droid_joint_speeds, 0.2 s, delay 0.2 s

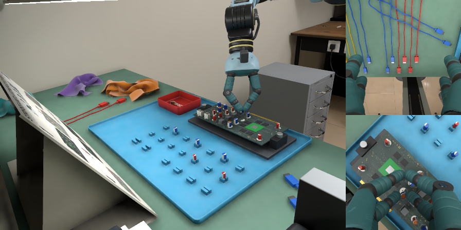R joints 75 95 -88 131 -93 55 -102, 395 -288 83, 28 31 -91, 73 -69 0, 0, tips 19 -5 131, 19 8 131, -19 11 131, -19 -12 131. L joints 96 27 -73 86 -86 111 -29, 489 103 267, 0 0 -100, 0 -100 0, 112, tips 19 66 131, 19 -66 131, -19 -66 131, -19 66 131. Torso joints 656. Base. Camera 890 139 381, -50 -75 -43, -81 58 -9

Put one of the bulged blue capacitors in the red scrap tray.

[0.03, 0.09, 0.03, -0.09, 0.16, 0.04, -0.22, 1.00, 0.000, 0.000, 0.000, 0.000, 0.000, 0.000, 0.000, 0.000, 0.000, 0.000, 0.000, 0.000, 0.00, 0.00, 0.00, 0.00, 0.00, 0.00, 0.00, 0.00, 0.000, 0.000, 0.000, 0.000, 0.000, 0.000, 0.000, 0.000, 0.000, 0.000, 0.000, 0.000, 0.000, 0.000, 0.000, 0.00]
